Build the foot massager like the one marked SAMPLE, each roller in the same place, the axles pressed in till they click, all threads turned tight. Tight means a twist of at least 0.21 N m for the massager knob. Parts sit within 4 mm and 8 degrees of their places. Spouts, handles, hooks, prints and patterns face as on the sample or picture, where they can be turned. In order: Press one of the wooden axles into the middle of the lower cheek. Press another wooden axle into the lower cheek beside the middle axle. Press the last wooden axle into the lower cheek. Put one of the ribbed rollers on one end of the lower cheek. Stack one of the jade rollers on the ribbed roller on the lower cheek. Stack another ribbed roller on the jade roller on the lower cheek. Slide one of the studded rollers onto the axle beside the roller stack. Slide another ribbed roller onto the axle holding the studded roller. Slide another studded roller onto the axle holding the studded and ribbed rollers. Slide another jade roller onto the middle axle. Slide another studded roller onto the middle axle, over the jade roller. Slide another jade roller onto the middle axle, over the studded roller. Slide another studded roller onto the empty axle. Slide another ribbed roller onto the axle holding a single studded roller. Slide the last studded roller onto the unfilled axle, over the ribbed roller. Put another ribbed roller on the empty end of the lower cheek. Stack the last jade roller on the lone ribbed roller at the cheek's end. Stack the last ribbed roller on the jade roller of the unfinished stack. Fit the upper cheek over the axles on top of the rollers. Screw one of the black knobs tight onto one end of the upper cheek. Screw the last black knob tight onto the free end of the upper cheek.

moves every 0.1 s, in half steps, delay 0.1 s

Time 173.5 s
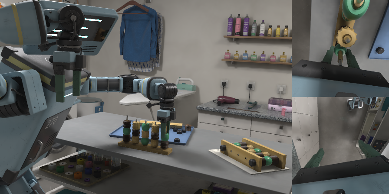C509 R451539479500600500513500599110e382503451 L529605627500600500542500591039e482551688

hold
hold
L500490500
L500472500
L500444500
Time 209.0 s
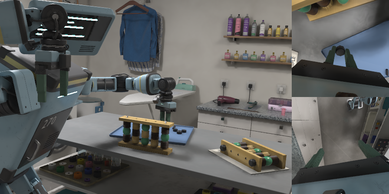C509 R441539476500600500521500598110e369503454 L528599664501600501437500578029e466553709

L412438471499474503500
L412438471501472502500e476478517
L412438471501472502500e479478514
L411438470499474503500e484480510
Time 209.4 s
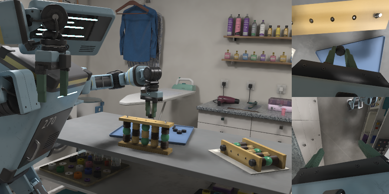C509 R441539476499600500521500598110e370503454 L509586658500600500423500564029e460549714

L414440471498476501500e487480506
L416444472501480502500
L428454476501486502500
L447472480
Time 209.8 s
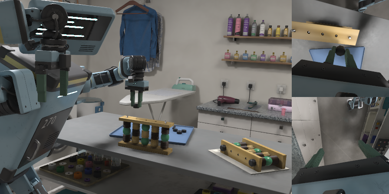C509 R441539476500600500521500598110e369502454 L488572651501600501413500549029e457544715

L466490488
L485506494
L495514498
L499514498
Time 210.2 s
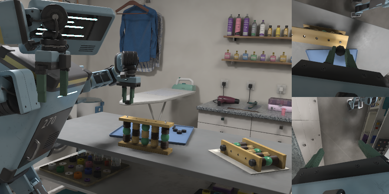C509 R441539476500600500521500598110e369502454 L482570649500600500412500547029e457544715

L500510500
L500508500
L500506500
hold
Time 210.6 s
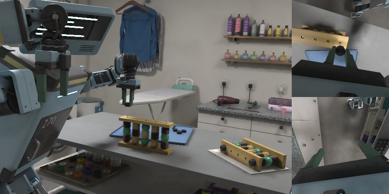C509 R441539476500600500521500598110e369502454 L482573649500600500412500547029e456544716

hold
L502512499
L501528497
L499540498
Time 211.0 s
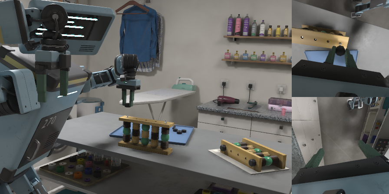C509 R441539476500600500521500598110e369502454 L482574649500600500412500547029e456545716

L499542498
L500534500
L500524500
L500518500
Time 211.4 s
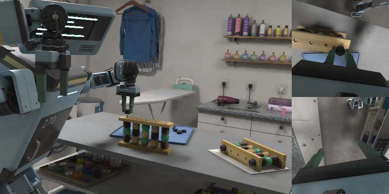C509 R441539476500600500521500598110e369502454 L482582648500600500412500547029e455547717

L500516500
hold
hold
hold
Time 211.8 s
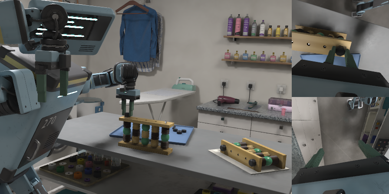C509 R441539476500600500521500598110e369502454 L482586648500600500412500547029e453548718

L500500500500504500500
L500502500500532500500
L500504500500562500500
L500504500500578500500
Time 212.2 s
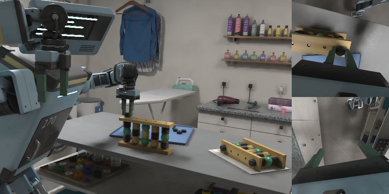C509 R441539476500600500521500598110e369502454 L482586648500600500421500561029e454548718

L500504500500582500500
L502504499500582500500
L502504499500580500500
L502504499500580500500
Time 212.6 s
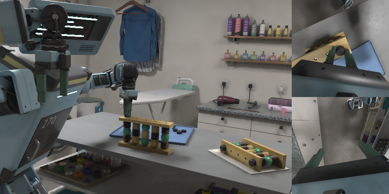C509 R441539476500600500521500598110e369502454 L482586648500600500461500592029e454548717

L501502497500582500500
L501504497499582498500
L501504497499582498500
L501502497499582498500
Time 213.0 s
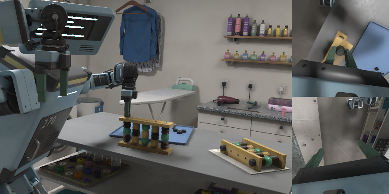C509 R441539476500600500521500598110e369502454 L482586649500600500519500598029e454549717

L501502497499582498500
L501504497499582498500
L501504497497580499500
L501502497497580499500
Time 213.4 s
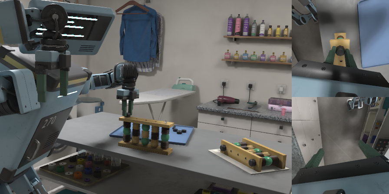C509 R441539476500600500521500598110e369502454 L482586649500600501571500570029e454550717

L501502496497582499500
L501504496497582499500
L501504496497580499500
L501502496497582499500
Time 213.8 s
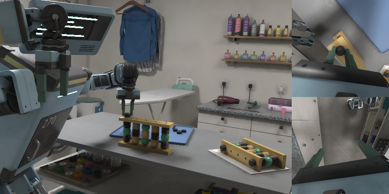C509 R441539476500600500521500598110e369502454 L482586649500600501598500518029e455550717

L499502496497582499500
L499504498497582499500
L499504498497582499500
L499502498497582499500
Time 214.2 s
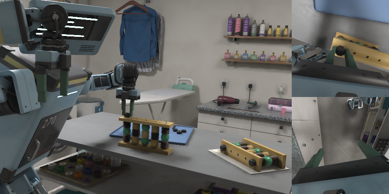C509 R441539476500600500521500598110e369502454 L482586649500600501592500460029e455551717

L499502498498582501500
L499504498498580501500
L497504499498582501500
L497504499498582501500
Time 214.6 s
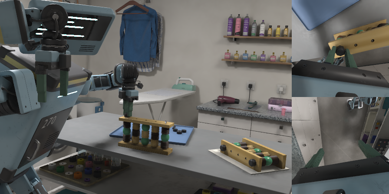C509 R441539476500600500521500598110e369502454 L483586648500600501553501415029e455552717

L497504499498582501500
L497502499498580501500
L497504499498580501500
L497504499498582501500
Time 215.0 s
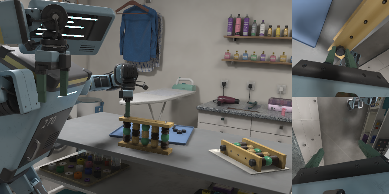C509 R441539476500600500521500598110e369502454 L483586648501600501496501400029e455552716

L498504501498582501500
L498504501498582501500
L498504501498572501500
L498504501499542503500
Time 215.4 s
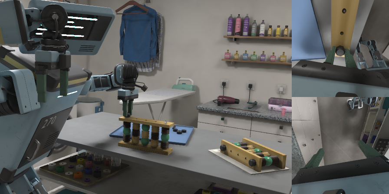C509 R441539476500600500521500598110e369502454 L483586648501600501441501420029e455553716

hold
hold
L498502501499454503510
L498502501499408503509
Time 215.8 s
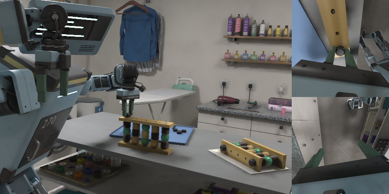C509 R441539476500600500521500598110e369502454 L483586648501600500427501432029e455553716

L498502501499390503500
L498500501500388500500
L500500500500388500500
L500500500501390502500
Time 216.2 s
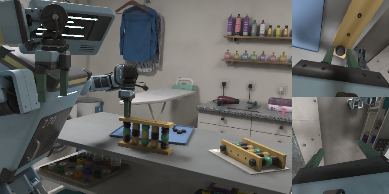C509 R441539476500600500521500598110e369502454 L482586648500600500492500400038e455553717

L500500500499390503500
L500500500500388500500e498492501
L500500500500388500500
L500498500500388500500
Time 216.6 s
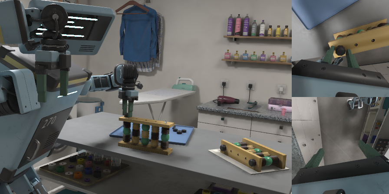C509 R441539476500600500521500598110e369502454 L482586648500600500568500426038e455553717

L500500500501388502500
L500500500501388502500
L500500500501388502500
L500500500500388500500
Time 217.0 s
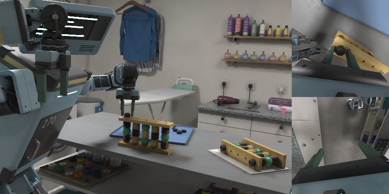C509 R441539476500600500521500598110e369502454 L482586648500600500600500500038e455552717

L500500500500390500500
L500498500500388500500e497492503
L500498500501388502500
L500500500501388502500
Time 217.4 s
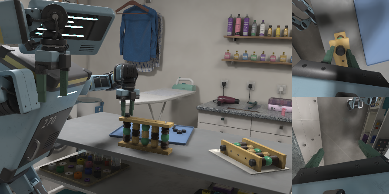C509 R441539476500600500521500598110e369502454 L482586648500600500568500573038e455552717

L500500500500388500500
L500500500500388500500
L500500500500388500500
L500500500500390500500
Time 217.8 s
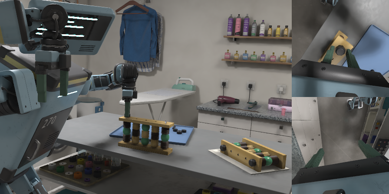C509 R441539476500600500521500598110e369502454 L482586648500600500491500600038e455552717

L500498500500388500500
L500498500498388501500
L500500500498388501500e497492499
L500500500501396502500
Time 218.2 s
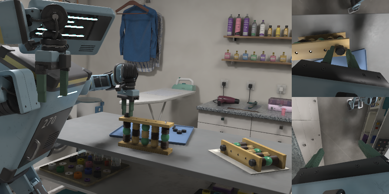C509 R441539476500600500521500598110e369502454 L482586648500600500415500553038e454551717

L500500500501436502500
L500500500500476500500
L500500500
hold
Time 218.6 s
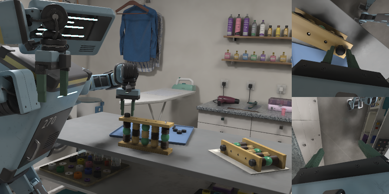C509 R441539476500600500521500598110e369503454 L482586648500600500401500516038e455551717

L500500500500502500477
hold
hold
hold
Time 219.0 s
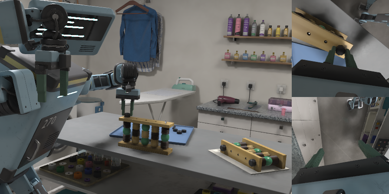C509 R441539476500600500521500598110e369502454 L482585648500600500401500516029e454551717

L500500500500508500500
L500500500500546500500
L500500500500586500500
L500500500500608500500
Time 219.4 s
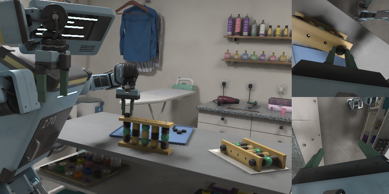C509 R441539476500600500521500598110e369503454 L482585648500600500405500530029e455551717

L500500500499612498500
L500500500499612498500e498496501
L500500500499612498500
L500500500499612498500
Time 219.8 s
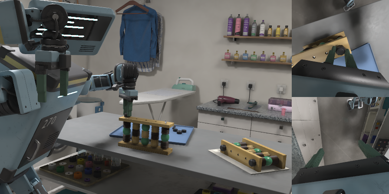C509 R441539476500600500521500598110e369502454 L482586648500600500456500590029e455551717

L500500500499612498500
L500500500497612499500
L500500500497612499500
L500500500497612499500
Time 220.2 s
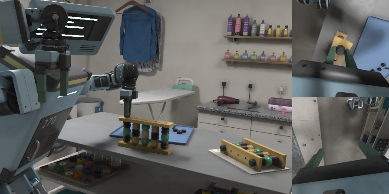C509 R441539476500600500521500598110e369502454 L482586648499600501536499593029e455552717

L499502498497612499500e495498504
L499502498497612499500
L500500500497612499500
L500500500497612499500
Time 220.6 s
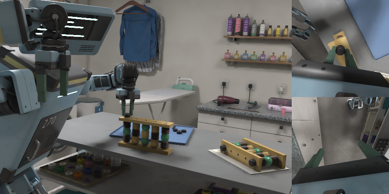C509 R441539476500600500521500598110e369502454 L482586648500600501596500526029e455552716

L500502500498612501500
L499502498498612501500
L499502498498612501500e497498503
L500502500498612501500
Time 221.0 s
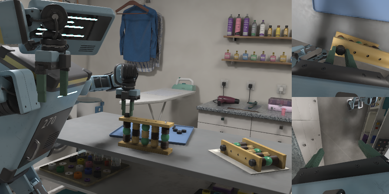C509 R441539476500600500521500598110e369503454 L482586648500600501585500447029e456553716

L500500500498612501500
L500502500498612501500
L500502500498612501500
L500502500498612501500
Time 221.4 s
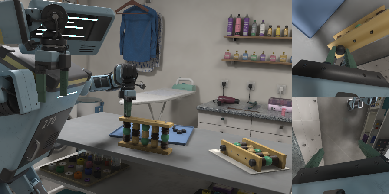C509 R441539476500600500521500598110e369503454 L482586648501600501527500404029e455553716

L500502500498612501500e497494499
L500502500498612501500
L500502500498604501500
L500502500500566500500
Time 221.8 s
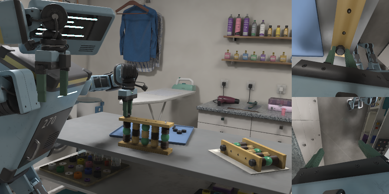C509 R441539476500600500521500598110e369502454 L482586648501600500448501415029e455553717

hold
L500500500498504501500
hold
hold
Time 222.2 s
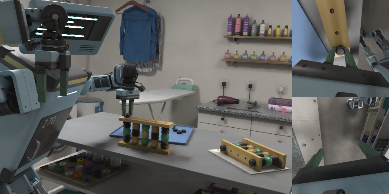C509 R441539476500600500521500598110e369502454 L482586648501600500425500434029e455553717

L500500500501454502510
L500500500499406503509
L500500500498388501500
L500500500500388500500
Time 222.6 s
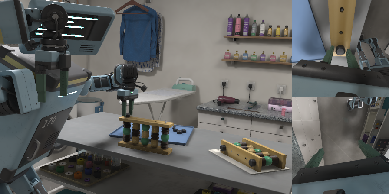C509 R441539476500600500521500598110e369502454 L482586648500600500451500413038e455553717

L500500500501388502500
L500500500501388502500
L500500500500388500500e498494501
L499500498500388500500
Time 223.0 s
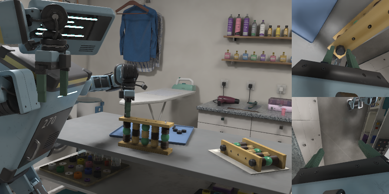C509 R441539476500600500521500598110e369502454 L482586648500600500531500405038e455553717

L500500500501386502500
L500500500501388502500
L500500500500388500500
L500500500500388500500
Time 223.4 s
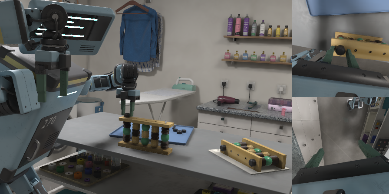C509 R441539476500600500521500598110e369502454 L482586648500600500591500459038e455553717

L500500500501388502500e500492500
L500500500501388502500
L500500500500386500500
L500500500500388500500
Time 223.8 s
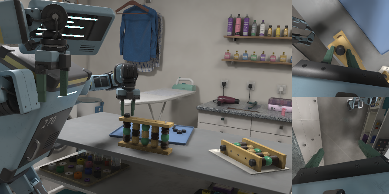C509 R441539476500600500521500598110e369502454 L482586648500600500592500539038e455552717

L500500500500388500500
L500500500501388502500
L500500500501388502500
L500500500500388500500
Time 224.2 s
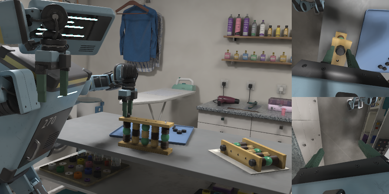C509 R441539476500600500521500598110e369502454 L482586648500600500533500594038e455552717

L500500500500386500500
L500500500500386500500e498492501
L500500500500388500500
L500500500500390500500
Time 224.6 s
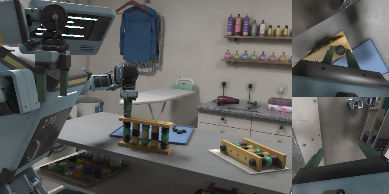C509 R441539476500600500521500598110e369502454 L482586648500600500452500588038e455551717

L500500500498388501500
L500500500498396501500
L500500500501434502500
L500500500501474502500
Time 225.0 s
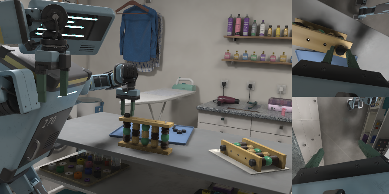C509 R441539476500600500521500598110e369502454 L482586648500600500403500526038e454551717

L500500500500496500500
L500500500
L500500500500502500477
L500500500500500500500
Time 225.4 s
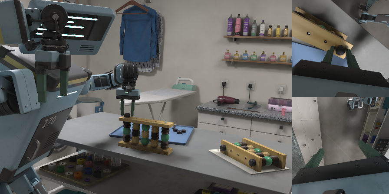C509 R441539476500600500521500598110e369502454 L482586648500600500401500515038e454551717

hold
hold
L500500500500508500500
L500500500500546500500
